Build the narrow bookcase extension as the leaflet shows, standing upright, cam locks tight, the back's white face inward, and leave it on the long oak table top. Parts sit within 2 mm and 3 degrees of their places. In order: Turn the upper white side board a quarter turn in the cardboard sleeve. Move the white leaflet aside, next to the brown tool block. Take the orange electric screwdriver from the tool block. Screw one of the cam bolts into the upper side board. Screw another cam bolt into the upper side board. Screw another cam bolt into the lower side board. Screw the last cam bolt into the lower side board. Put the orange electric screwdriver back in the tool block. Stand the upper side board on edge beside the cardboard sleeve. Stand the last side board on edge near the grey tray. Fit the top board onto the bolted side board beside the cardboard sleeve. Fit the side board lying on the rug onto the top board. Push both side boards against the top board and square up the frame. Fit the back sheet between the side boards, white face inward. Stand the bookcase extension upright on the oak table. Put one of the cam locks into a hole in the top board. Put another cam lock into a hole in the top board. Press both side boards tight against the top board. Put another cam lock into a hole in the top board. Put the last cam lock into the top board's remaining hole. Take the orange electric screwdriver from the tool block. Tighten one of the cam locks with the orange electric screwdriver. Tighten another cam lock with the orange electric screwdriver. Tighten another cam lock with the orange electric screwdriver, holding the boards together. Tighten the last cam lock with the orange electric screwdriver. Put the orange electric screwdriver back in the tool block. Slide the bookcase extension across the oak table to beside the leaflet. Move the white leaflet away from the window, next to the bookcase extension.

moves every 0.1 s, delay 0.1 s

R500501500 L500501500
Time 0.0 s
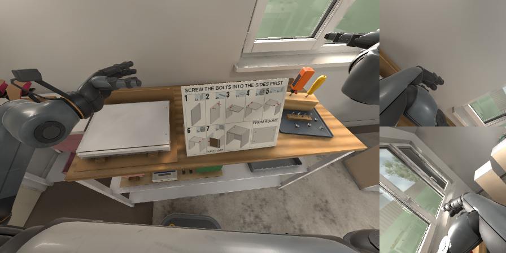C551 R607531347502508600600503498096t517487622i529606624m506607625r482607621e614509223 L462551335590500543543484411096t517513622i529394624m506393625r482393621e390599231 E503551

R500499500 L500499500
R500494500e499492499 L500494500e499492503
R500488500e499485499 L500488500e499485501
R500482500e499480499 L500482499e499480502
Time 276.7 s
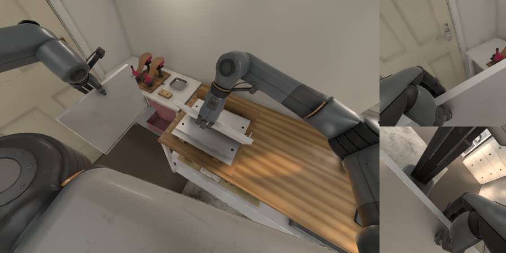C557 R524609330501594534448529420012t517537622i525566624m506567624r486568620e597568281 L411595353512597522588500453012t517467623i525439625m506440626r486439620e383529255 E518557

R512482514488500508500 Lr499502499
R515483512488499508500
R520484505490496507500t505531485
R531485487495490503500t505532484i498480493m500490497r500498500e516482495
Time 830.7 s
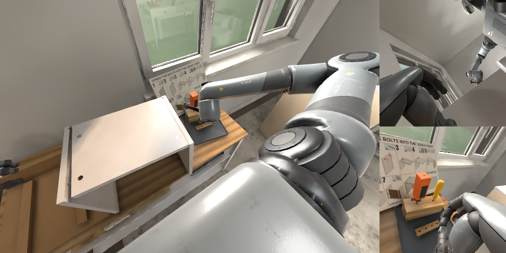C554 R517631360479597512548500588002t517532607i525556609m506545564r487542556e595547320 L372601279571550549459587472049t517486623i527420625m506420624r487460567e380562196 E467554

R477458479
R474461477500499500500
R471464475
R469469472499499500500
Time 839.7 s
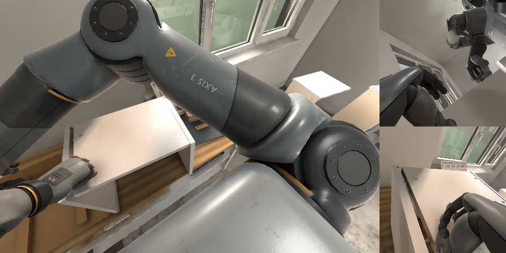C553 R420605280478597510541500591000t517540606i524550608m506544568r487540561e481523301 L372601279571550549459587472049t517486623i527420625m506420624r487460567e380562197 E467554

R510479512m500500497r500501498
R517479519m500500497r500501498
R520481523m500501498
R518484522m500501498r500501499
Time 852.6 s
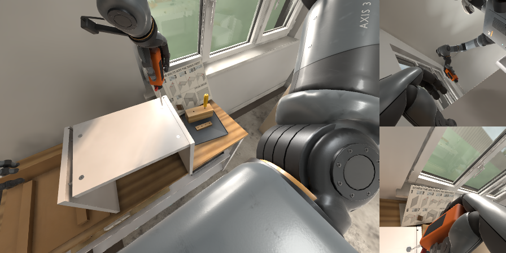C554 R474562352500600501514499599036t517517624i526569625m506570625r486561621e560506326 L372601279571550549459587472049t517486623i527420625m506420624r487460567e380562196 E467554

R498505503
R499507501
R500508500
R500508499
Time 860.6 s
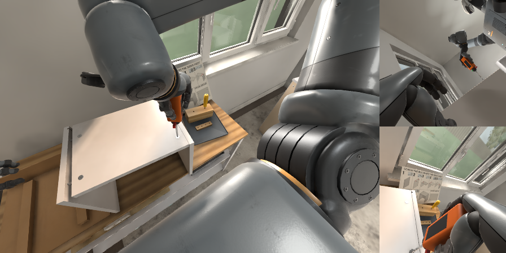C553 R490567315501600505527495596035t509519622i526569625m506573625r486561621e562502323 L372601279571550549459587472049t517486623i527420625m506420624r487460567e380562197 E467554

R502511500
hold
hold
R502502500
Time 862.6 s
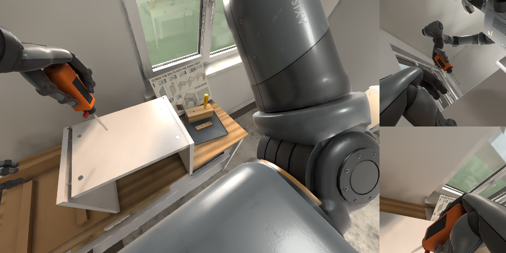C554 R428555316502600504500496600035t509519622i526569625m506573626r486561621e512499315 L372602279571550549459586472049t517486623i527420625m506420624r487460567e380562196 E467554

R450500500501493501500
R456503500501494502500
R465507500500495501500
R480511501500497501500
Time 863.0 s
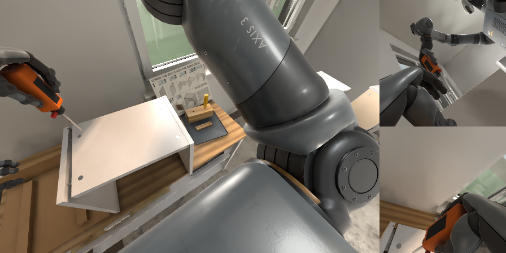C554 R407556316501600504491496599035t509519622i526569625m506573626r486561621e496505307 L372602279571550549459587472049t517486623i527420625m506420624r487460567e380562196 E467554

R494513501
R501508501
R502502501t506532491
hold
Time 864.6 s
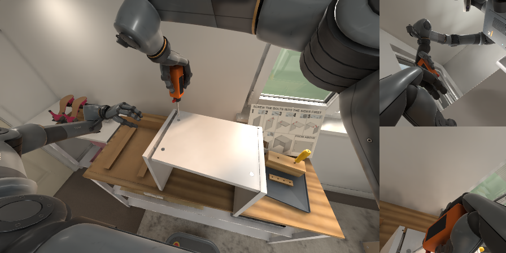C546 R497563361503600503565496576035t508519622i525569625m506573626r486561621e550511287 L449604358584550481451587511049t517486623i527420625m506420624r487460567e394565296 E515546

hold
hold
hold
hold
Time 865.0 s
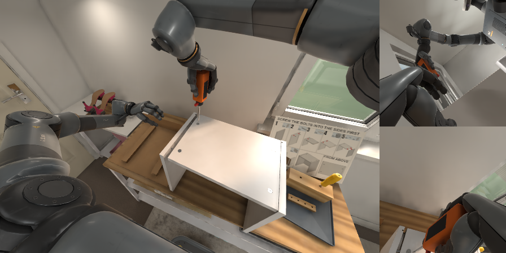C545 R512563360504600502574496567035t508519622i525569625m506573626r486561621e557512281 L465604363581550471453587517049t517486623i527420625m506420624r487460567e403565308 E522545

hold
R500500502 L506500495501501502500t500501500m500499500
R499501504 L514500490502503505500t500502500i500498500m500497500
R500503504 L520500485504505507500
R500505503 L525499482504506509500t500502500i500498500
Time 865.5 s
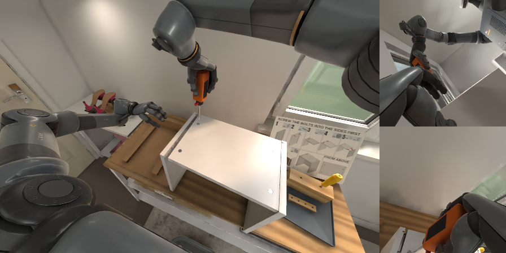C545 R512564362504600502574496567035t508519622i525569625m506573626r486561621e556512281 L469605360578555469449584520052t517487623i527419625m506419624r487460567e402564308 E522545

R500506502 L528499480504506510500t500503500i500497500m500498500
R500507500 L528499480505506510500
L526501482504505508500m500498500
L523503485503503506500i500499500
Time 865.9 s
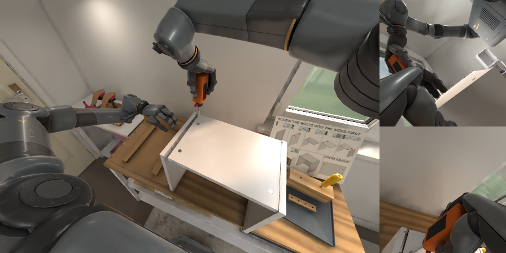C545 R512566363504600502574496567035t508519622i525569625m506573626r486561621e555514282 L480604352566567467440574531057t517490623i527416625m506417624r487460567e401558307 E522545

L520504488
Rt505532491 L518505490501500502500
L515505491
L512504493501500501500
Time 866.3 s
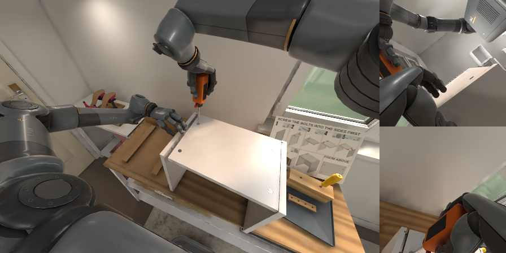C545 R512566363504600502574496567035t507519622i525569625m506573626r486561621e555514282 L489606347562571467437570533058t517490623i527416625m506416624r487460567e401557308 E522545

R501500499 L507503496
hold
hold
hold
R499500501t509532491 L501503498
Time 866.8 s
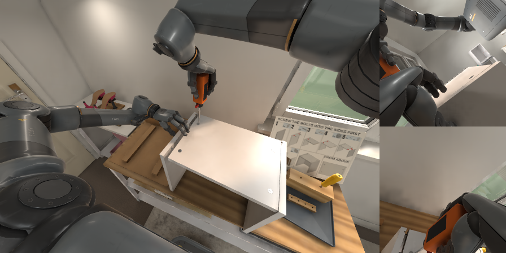C545 R512566363504600502574496567035t506519622i525568625m506573626r486561621e556514282 L491607346561572468437569534058t517490623i527416625m506416624r487460567e401558308 E522545

R499500502 L503505497
R499500502 L504506497
L504506498
L503507499499500498500
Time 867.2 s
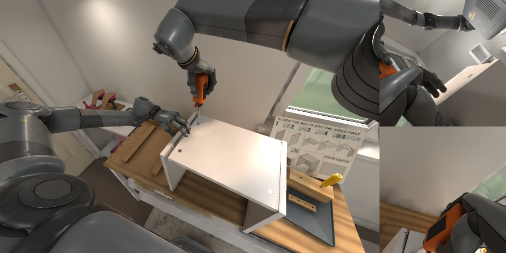C545 R512566364504600502574496567035t507519622i525568625m506573626r486561621e555514282 L492608345561572468436569534058t517490623i527416625m506416624r487460567e402559308 E522545

L501508499498500496500
L500509499498500496500
L501509499498500496500t500500501
L502510499497500495500
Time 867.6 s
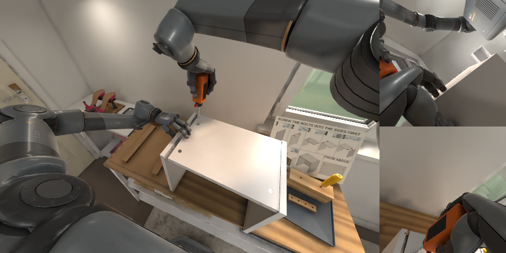C545 R512566364504600502574496567035t507519622i525568625m506573626r486561621e555514282 L493611345565568466440573532060t517491623i527414625m506414624r487460567e403561309 E522545

L502510499497500495500
L502510499497500496500i500504500m500504501
L503510500497500496500t500499500
L503510500497500496500i499506500m500506500
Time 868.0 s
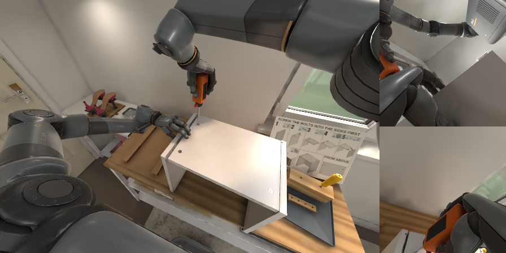C545 R512566364504600502574495567035t507519622i525568625m506573626r486561621e555514283 L493612345570561463446579529063t517492624i527412625m506412624r487460567e404565310 E522545

L504510500498500496500i499507500
L504510500498500497500i499508500m500508500
L504510500497499497500i499509500e503503502
L504510500497499497500i499510500m500509500
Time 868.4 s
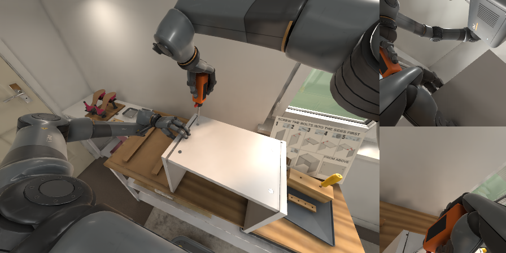C545 R512566364504600502574495567035t507519622i525568625m506573626r486561621e555514283 L493613345574554461453584527063t517491624i527411624m506412625r487459567e406569310 E522545

L505510500497500497500i499511500m500510499
L506510500497500497500m500511499
L506510500497500496500i499512500
Lt499500500i499512500m500512498
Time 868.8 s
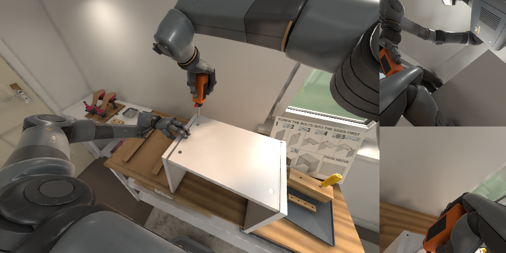C545 R512566364504600502574495567035t507519622i525568625m506573626r486561621e555514283 L493614345577549459457587524063t517491624i527412624m506412625r487459567e407570311 E522545

Li499513500
Li499514500m500513498
Lm500513498
Lt498498500i499514500m500513498
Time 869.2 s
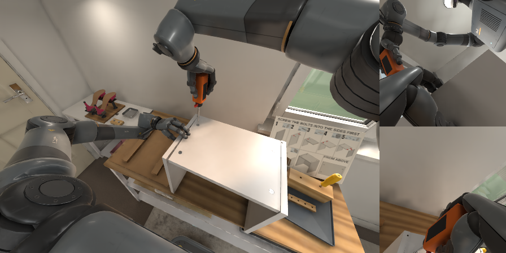C545 R512566364504600503574495567035t507519622i525568625m506573626r486561621e555514283 L493614345578547459459588523063t518492623i527413625m506413625r487459567e407572311 E522545

Li499515499m500514497
R503501503t509533491 L504509501499499500500
R504502504 Lt498497500i499516499m500514497
L504510501m500514498
R502502504 Lt498496501m500514498
Lt498495501i499516499
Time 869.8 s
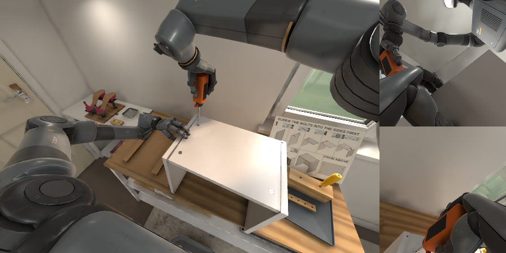C545 R512566364504600503574495567035t508519622i525568625m506573626r486561621e555515283 L493613345578547459459589523063t517493623i527414625m506414624r487459567e407571311 E522545

Lm500515498
Li498517498
Lt497495500
Lt497494500m500516497
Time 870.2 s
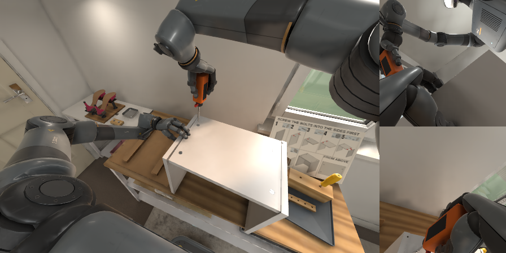C545 R512566364504600503574495567035t508519622i525568625m506573626r486561621e555515283 L494613344578547459459589523062t517493624i527414625m506414625r487459567e407572311 E522545

Li498517498
hold
L502510503i498518499
Lt498493500m500516497
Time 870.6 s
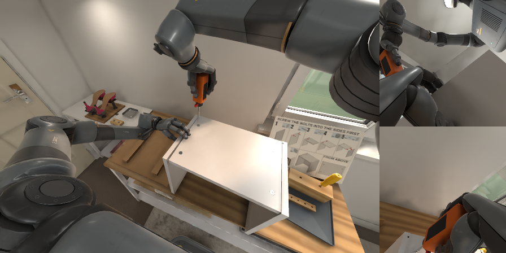C545 R512566364504600503574495567035t508519622i525568625m506573626r486561621e555515284 L494613344578546459459589523062t517492624i527414624m506414625r487459567e407572312 E522545

hold
Li498519498m500517496
hold
Lt498492500
Li498520498
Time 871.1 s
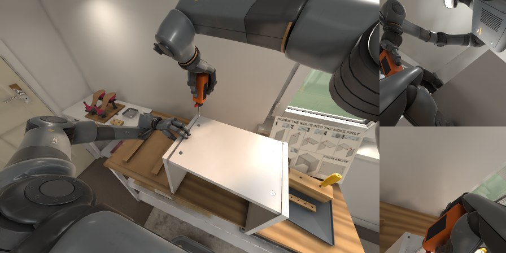C545 R512566364504600503574495567035t508519622i525568625m506573626r486561621e555515284 L494613344578546459459589523062t517492624i527414625m506415624r487459567e407572312 E522545

Lm500517497
Lt498491499
hold
Li498520497m500518496
Li498521497
Lt498490500
hold
Lt499489500
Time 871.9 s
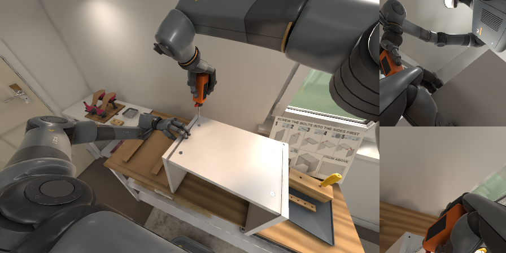C545 R512566364504600503574495567035t508519622i525568625m506573626r486561621e555515284 L494613344578546459460589522062t516493623i527415625m506415624r487459567e407572312 E522545

hold
Lt499488500
Li498521497
Lm500518496
Lt500487500
Li498522497
hold
Lt500487500m500519496
Lt500486500
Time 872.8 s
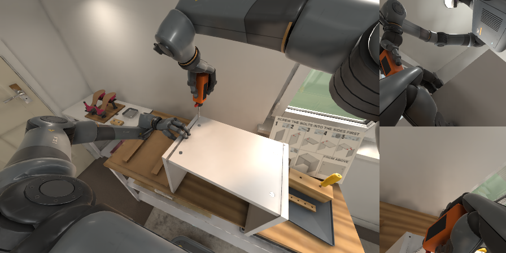C545 R512566364504600503574495567035t508519622i525568625m506573626r486561621e555515283 L494613344578546459460589523061t516493623i527415625m506415624r487459567e407572311 E522545

hold
hold
hold
Lt501485500
Li498523497
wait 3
Lt501485499
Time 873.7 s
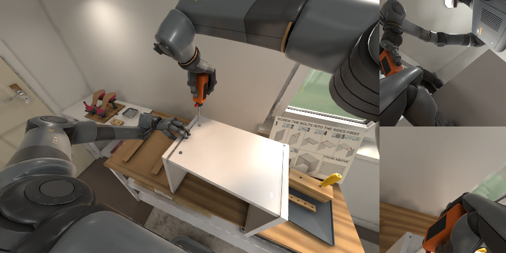C545 R512566364504600503574495567035t508519622i525568625m506573626r486561621e555515283 L494613344578546459460589523061t516492624i527415625m506415624r487459567e407572311 E522545

hold
Lt501484499m500520496
hold
Li498524497
Lt502484499
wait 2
Lm500520496
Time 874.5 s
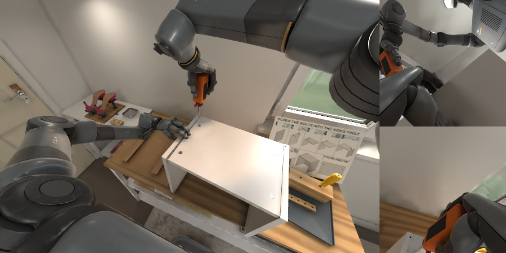C545 R512566364504600503574495567035t508519622i525568625m506573626r486561621e555515283 L494613344578546459460589523060t517492624i527415625m506415625r487459567e407572312 E522545

hold
Lt502483499
hold
hold
Li498525497
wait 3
Li498525496
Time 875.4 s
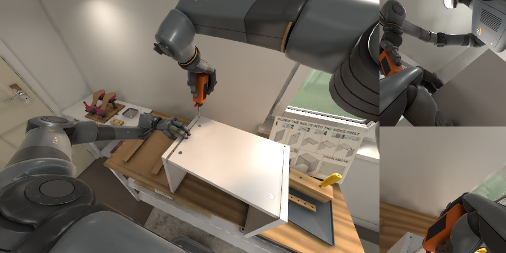C545 R512566364504600503574495567035t508519622i525568625m506573626r486561621e555515283 L494613344578546459460589523060t517492624i527415625m506415625r487459567e407572312 E522545

Lt502482498
hold
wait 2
L501514503497499498500
L502517503495499494500
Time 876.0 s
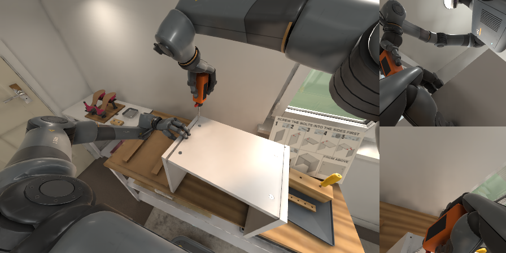C545 R512566364504600503574495567035t508519622i525568625m506573626r486561621e555515283 L494613344579545458461589523060t517491623i527415625m506415625r487459567e407572312 E522545

L504519503495499493500i498526496
L505520502495499493500m500521495
Rt507533491 L505519501496500495500t501485499
Lt500487500i497528495m500523494
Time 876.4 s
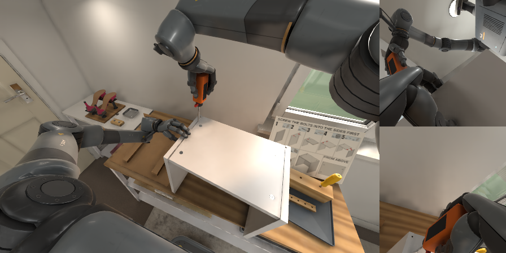C545 R512566365504600503574495567035t508519622i525568625m506573626r486561621e555515284 L494615346583536457469593519058t518487623i527412625m506412626r487459567e410577313 E522545

R503502504 L506517500i497529495m500524493
Lt499489501i497530495
L504517500m500525493
Lt499491500i497531494m500526492
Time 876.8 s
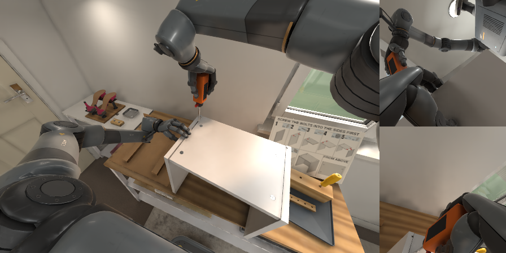C545 R513566364504600503574495567035t507519622i525568625m506573626r486561621e555515284 L495615346582537456469593519058t518487623i527412625m506412625r487459567e411577313 E522545

R501502505 L503517500t499492500i497532494
Lt498492500
Lt498493500m500526491
Lt498493500i497532494m500526491
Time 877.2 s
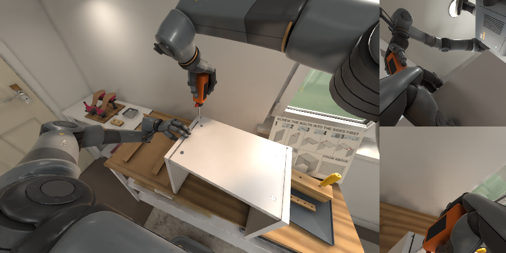C545 R513566365504600503574495567035t507519622i525568625m506573626r486561621e555515284 L494614346582537457469593519057t518487624i527414625m506414625r487459567e410577313 E522545

Lt498494500m500526491
Lt498495501i497531494
L503518499497499498500
Lt497495501i497531494m500526492
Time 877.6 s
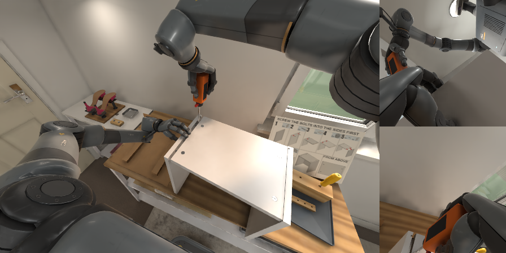C545 R512566365504600503574495567035t507519622i525568625m506573626r486561621e555515284 L495614346582536456469593518058t517489624i527415624m506414624r487459567e410577313 E522545

Lt498495500m500526492
L501518500498500499500
L499514500500500503500t499499499i499513499m500510498
L497508500503500508500t500495499i499508500m500507499r500500498
L496504500505500511500t501493499i500506500r500500497
